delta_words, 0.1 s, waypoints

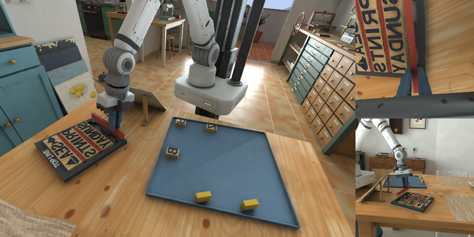R -192 387 459, -15 98 -16, 58 22 79, 11. Base. Camera 460, 5 59 80, 100 -8 0

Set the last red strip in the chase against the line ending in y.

R left 28 down 12 away 6 tipnear 2 cw 2 tipleft 2 close 4 B500500500
